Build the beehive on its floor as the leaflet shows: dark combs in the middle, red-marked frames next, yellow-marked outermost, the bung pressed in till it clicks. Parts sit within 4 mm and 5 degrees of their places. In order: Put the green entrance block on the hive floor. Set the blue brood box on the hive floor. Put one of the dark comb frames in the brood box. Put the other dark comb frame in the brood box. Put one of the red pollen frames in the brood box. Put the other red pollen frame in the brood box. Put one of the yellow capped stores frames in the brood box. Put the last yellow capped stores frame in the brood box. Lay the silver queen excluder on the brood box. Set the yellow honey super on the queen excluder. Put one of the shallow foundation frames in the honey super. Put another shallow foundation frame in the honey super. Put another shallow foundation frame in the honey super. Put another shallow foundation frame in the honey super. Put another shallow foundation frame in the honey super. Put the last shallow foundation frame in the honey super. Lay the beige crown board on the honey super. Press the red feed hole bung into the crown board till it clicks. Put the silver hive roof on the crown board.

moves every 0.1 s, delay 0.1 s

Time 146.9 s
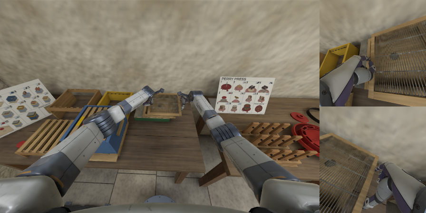C546 R544656407476597503506499600072t512488622i514606623m506543574r490540566l478539560e568601300 L481653394514598486540482410000t533422594i522384619m505460564r490462559l478463555e438589309 E500546

R482472453t510501501i507499501 L501471451500505498500i513517505
R482477448500497502500t514501500 L500476446i513518505
R482477449t509501501i508499501 L500478445499504498500i513517504e461503485
R482478448t508501500i508498501 L500478445i513516503e465500486
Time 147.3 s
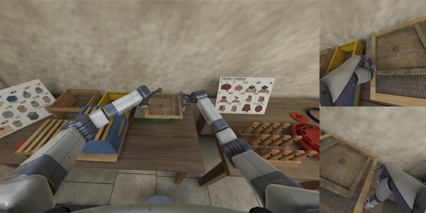C546 R542645393476597504506498600072t511488622i515606623m506543574r490540566l478539560e580612288 L478643380514598487541483410000t533422594i525389621m505460564r490462559l478463555e419591304 E500546

R482479448499498502500t506501500i507497501 L500478445i513515503e469500486
R482479448499497502500t507501500i508495502 L499478446499505498500i513514503e472500485
R482478447t511500500i508493503 L499477445i513513502e475499486
R482478447499497501500t511500500i508491503 L499478446499504498500i512511502e478498487
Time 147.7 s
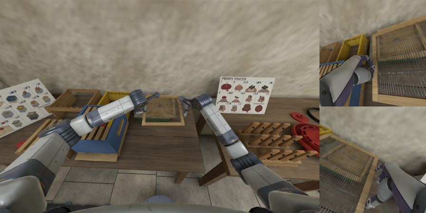C546 R538637373475597503505498600071t507489622i515607623m506543574r490540566l478539560e588618276 L474634358514598487542482411000t533422594i528393622m505460564r490462559l478463555e405591297 E500546

R482479448499496501500i508490504 L498478447
R483481452t510501501i508489504 L499479451i512510501
R485483456t510502501i508489503 L500482456500505499500
R487486465i508488503 L502486466i511510501e490492497
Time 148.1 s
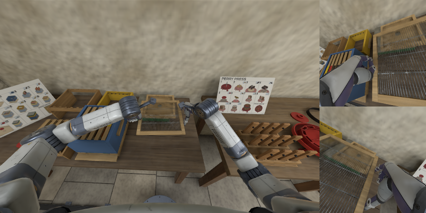C546 R534627350476597503504498600071t509487621i515604624m506543574r490540566l478539560e592620268 L469625335515598487544482412000t533422594i529394623m505460564r490462559l478463555e396591292 E500546

R489491476t510504502 L503490477i512508501e490487500
R491495487 L505494488499505498500i512507501e494488502
Rt509505502
Rt509506502i508490503 Li511508501
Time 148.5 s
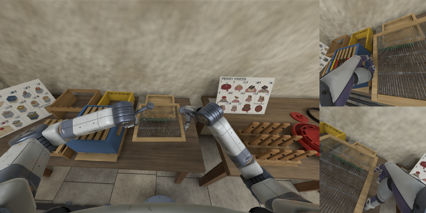C546 R532623341475597503504498600071t510486621i515602624m506543574r490540566l478539560e594621265 L467621325514598487544482412000t533422594i530392622m505460564r490462559l478463555e392588291 E500546

Li511508501
Rt508504501
hold
Rt506504502 Li510508501 B500502500
Rt507504502 B500508499
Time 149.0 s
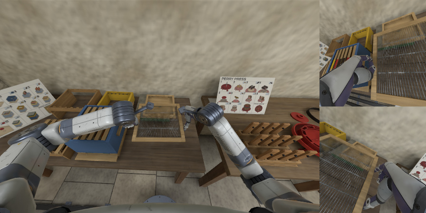C546 R532623340476597502503499600069t512488621i515601625m506543574r490540566l478539560e594621265 L467621325514598487544481412000t533422594i530390621m505460564r490462559l478463555e392587291 E500546

R492499498500497501500t507504501 B501517499
B501528499
Rt503504501 B501537498
R489499497t502504501 Li509509502 B502546497
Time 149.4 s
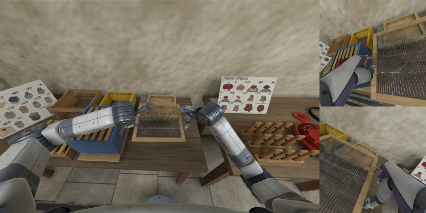C546 R532623340475597502503499600069t512488622i515601625m506543574r490540566l478539560e590621265 L467621325514598487544482412000t533422594i530390621m505460564r490462559l478463555e389587291 E500546

Rt507503501 B502553497
B502558497
B502563496
B501565496
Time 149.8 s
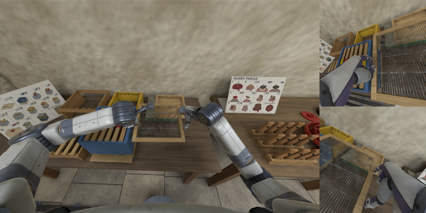C546 R532623340475597502503499600067t511490622i515600625m506543574r490540566l478539560e593621265 L467621325514598486544481412000t533422594i529390621m505460564r490462559l478463555e392587291 E500546

Rt502503501 B502568496
Rt507502501 B502569496
Rt505502501 B501569496
Rt508502501i509491503 B501567496
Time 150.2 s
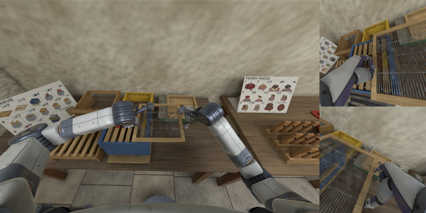C546 R532623340476597502503499600067t511490622i515600625m506543574r490540566l478539560e590621265 L467621325514598487544481412000t533422594i529390621m505460564r490462559l478463555e389587292 E500546

B501562497
B501557497
Ri508491502 Li510509502 B500551497
Ri508492502 B500543497
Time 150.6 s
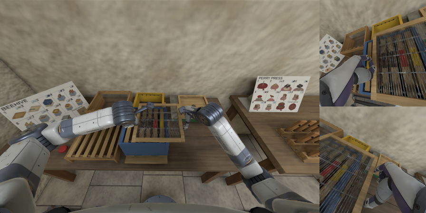C546 R532623340476597502503499600066t512491623i516600625m506543574r490540566l478539560e591621265 L468621325515598486544481412000t533422594i529390621m505460564r490462559l478463555e390587291 E500546

Rt507500500 B500535498
Rt506501500i508493502 B500527499
Li510509503 B500517499
Rt506501500 B500507499
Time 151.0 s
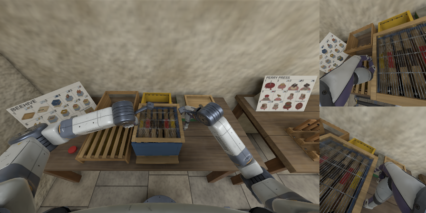C546 R533623340476597502503499600066t513491622i516600625m506543574r490540566l478539560e594621265 L468621325515598487544481412000t533422594i529390621m505460564r490462559l478463555e393587291 E500546

hold
Li510510502
Ri507492502 Li510511502
hold
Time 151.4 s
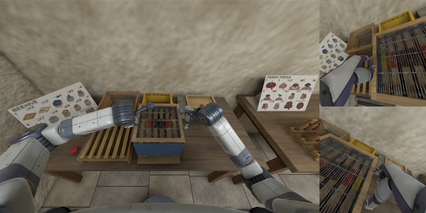C546 R532623340476597502503499600066t512491622i516600625m506543574r490540566l478539560e593621265 L467621325514598486544481412000t533422594i529390622m505460564r490462559l478463555e392587291 E500546

Li510508501
hold
Ri507492502
Ri507491502
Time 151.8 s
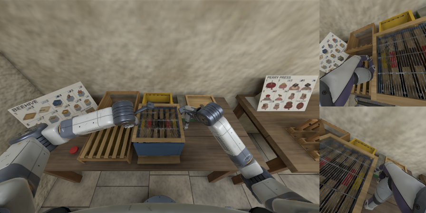C546 R532623340476597502503499600066t512491622i516600625m506543574r490540566l478539560e594621265 L467621325515598486544481412000t533422594i529391622m505460564r490462559l478463555e392587291 E500546

hold
hold
hold
hold
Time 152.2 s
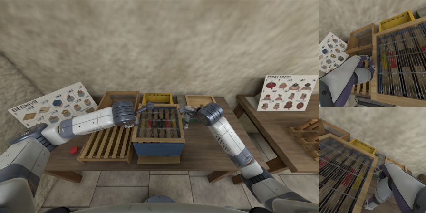C546 R532623340476597502503499600065t512491622i516599625m506543574r490540566l478539560e593621265 L467621325514598486544481412000t533422594i529390621m505460564r490462559l478463555e392587291 E500546

hold
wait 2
R492507499500496501500 L507506499
R492515501 L507514500500504498500i511508502
R493517501499496501500 L507516500
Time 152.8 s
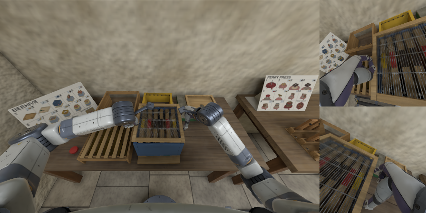C546 R532623340476597502503499600065t512491622i516599625m506543574r490540566l478539560e593621264 L467621325514598487544481412000t533422594i529390621m505460564r490462559l478463555e392588291 E500546

R493513500 L507512499
L507506499
R493502497
hold
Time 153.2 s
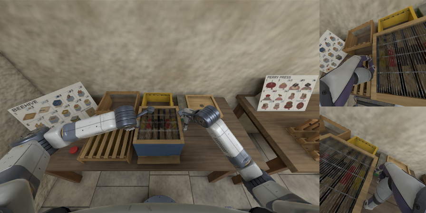C546 R532630342476597501502500600065t513491622i516599625m506543574r490540566l478539560e594622262 L467627325515598486545481413000t533422594i529389621m505460564r490462559l478463555e392590289 E500546

Li511509501
R492500497500497502500i506492502
hold
R493499497 Li511509502
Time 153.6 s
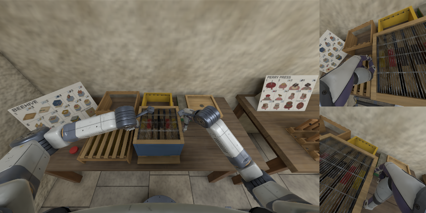C546 R532630342475597501502500600065t513491622i515599625m506543574r490540566l478539560e594622262 L467627325515598486545481413000t533422594i529389621m505460564r490462559l478463555e392590289 E500546

hold
Li511510502
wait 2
Li511510502
hold
R492500498 L507499499
R492502498 L507501499
R494503498i507492503 L505502499501504499500i511510503
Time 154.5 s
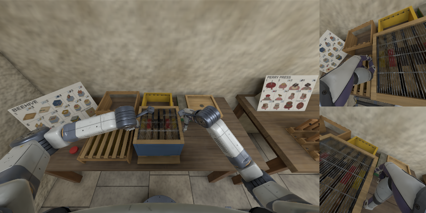C546 R532630342475597501501500600065t512491622i515599625m506543574r490540566l478539560e594622262 L467628325515598486545481413000t533422594i529390621m505460564r490462559l478463555e392590289 E500546

R496503498500498501500 L502502500500503499500
R497505498i507492502 L499503501
R498506499500499500500 L497505502499503499500i509508502
R499507499i506494501 L496506501499502499500i508508501
